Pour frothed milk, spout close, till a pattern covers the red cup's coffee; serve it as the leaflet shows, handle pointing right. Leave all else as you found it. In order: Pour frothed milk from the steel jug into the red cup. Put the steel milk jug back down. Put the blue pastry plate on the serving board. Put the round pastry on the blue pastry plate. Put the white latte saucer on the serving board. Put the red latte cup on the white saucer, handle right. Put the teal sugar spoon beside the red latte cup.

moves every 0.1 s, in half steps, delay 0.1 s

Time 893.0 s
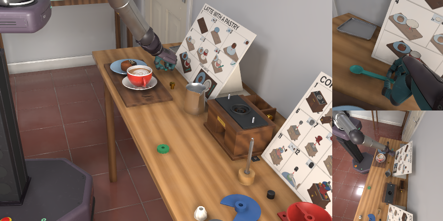C530 R503675637491595529595500530000t517535606i519556608m506544566r490541558l479540553e454563558

R490398481500544500500t501503499m500501499r499501499l500501499e483416488
R484388471500554500500e477410488
R480386458500562500500e471404487
R475390446500564500500e467408489
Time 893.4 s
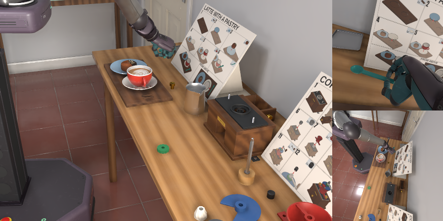C530 R502658634499595531600500506000t518535606i519556608m506545564r490542557l478541552e451550556

R471398435500566500500t500504499i500496498r500501500e463412487
R467406423500566500500e459418484
R463418413500568502500e457426482
R460432402500568502500e456436478
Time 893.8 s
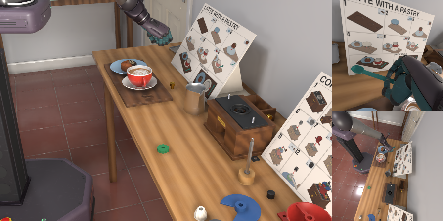C530 R498642624510595529595500469000t517535606i519556608m506545564r490542557l478541552e445535554

R457448394500568502500e458448476
R455464388500566500500e460460474
R454482386500568500500e468474475
R454500386500568500500e476490476
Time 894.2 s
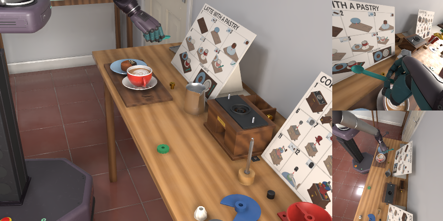C530 R491633606520595524576500436000t517535606i519556608m506545564r490542557l478541552e438526550

R456518386498566500500e488508475
R457538388498560500500
R457558392500550502500
R461578398500538500500
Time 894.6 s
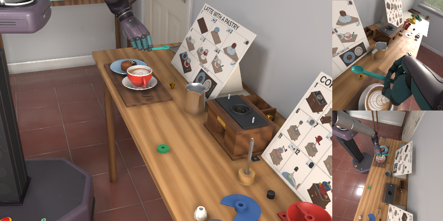C530 R485636587527595515548500413000t517535606i518556608m506545564r490542557l478541552e435525545

R464596409500526500500e510572459
R469614421e514588459
R475620438e517598465
R480618454500502500500e518598475
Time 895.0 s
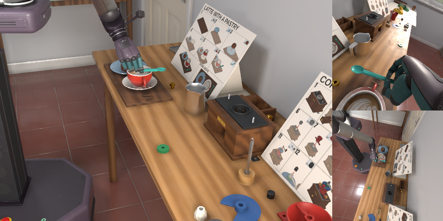C530 R479653572529595511535500406000t517535606i519556608m506545564r490542557l478541552e436535538

R486600471e517586485
R491576483
R495548492
hold
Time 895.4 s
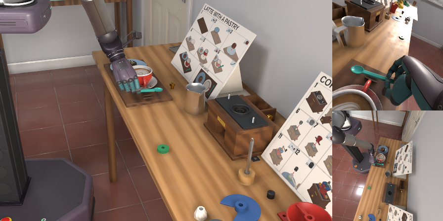C530 R477669567529595511535500406000t517535606i518556608m506545564r490542557l478541552e438550535

hold
hold
hold
hold
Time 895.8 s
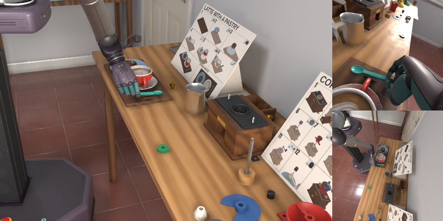C530 R477671567529595511535500406000t517535606i519556608m506545564r490542557l478541552e439553535

hold
R498498502
hold
hold
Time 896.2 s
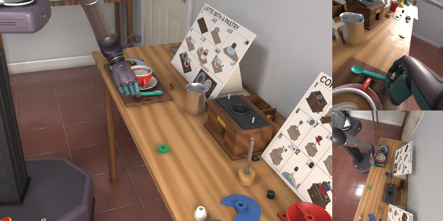C530 R477671567529595511535500406000t517535606i518556608m506545564r490542557l478541552e439553535

R498504500500504500500
R498510500500508500500
R498518500
R498522500500506500500
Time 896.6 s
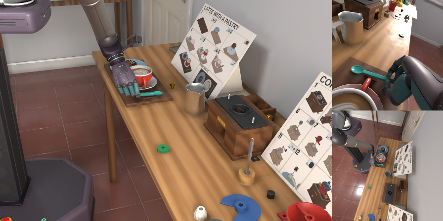C530 R477672567529595510532500405000t517535606i518556608m506545564r490542557l478541552e440553535

R498520500
R498514500t501503499
Rt500501499i500499499
R500500500t500499500i500501500
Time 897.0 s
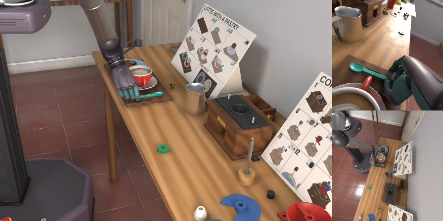C530 R477675567529595510531500405000t517535606i519556608m506545564r490542557l478541552e441557536

R500498500t500496501i500503500
Rt500495501i499505500
R498498500t500496500
Rt500500499i499504500m500499504r500500502l501498502
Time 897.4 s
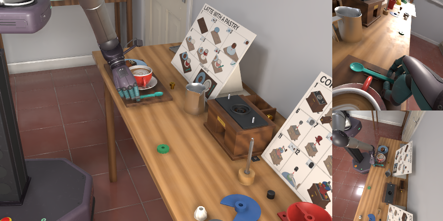C530 R477675567529595510531500405007t517530607i518560608m506545564r490542557l478541552e441557536

Ri500502500m500499507r500500504l500499504
Rm500499507r500500504
R498494500m500500505r500498505l500500502
R498486500m500500503l500500502
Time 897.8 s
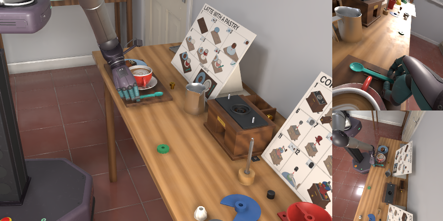C530 R477675567529595510531500405007t517531606i518563608m506543571r490542562l478540556e441557536

R494470497r500499503
R490448495500500496500m500500501r500500502l500500502e481460486
R481426488503500492500t499489501i498512499e466442477
R468404477505500484500t499490499l501500501e445424463
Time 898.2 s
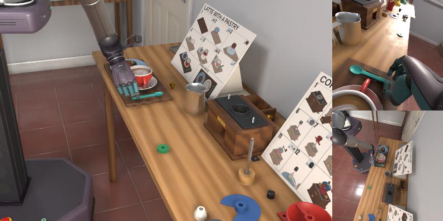C530 R477669567530595510531500405008t517531606i518563608m506543574r490540565l478540558e440553535

R451390464508500477500t500491501e422412453
R434382450509500471500t498489507i498513510l501499501e397406441
R424388445509500469500t499485515i498521518e379414437
R423402443511500469500t499475515i500524514e372426443
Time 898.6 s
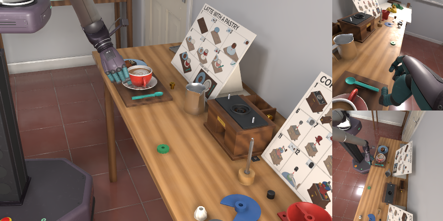C530 R469652560542590513531500405032t516516611i515582615m506543574r490540566l479539559e428540528

R432426452508500473500t500476508i501515505e386446454
R447452463508500481500i501509499e411464466
R466472477505500486500
Rt500497500
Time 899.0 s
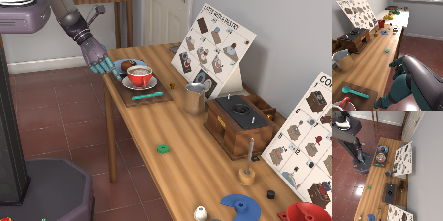C530 R459639553554582517530500405069t515490623i515604624m506543574r490540566l479539559e409529520

hold
hold
hold
hold
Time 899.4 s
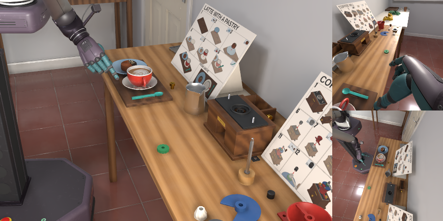C530 R458638552556581518530500405072t515487623i515606624m506543574r490540566l479539559e405528518

hold
hold
hold
hold
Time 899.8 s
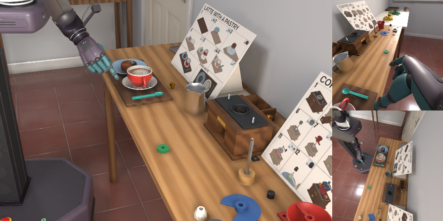C530 R458638552556581518530500405072t515488623i515606624m506543574r490540566l479539559e405528518

hold
hold
hold
hold
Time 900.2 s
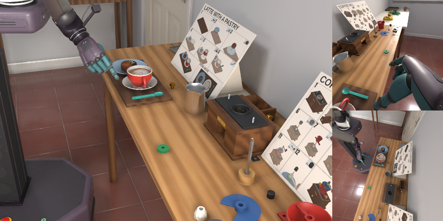C530 R458638552556581518530500405072t515488623i515606624m506543574r490540566l479539559e405528518

hold
hold
hold
hold
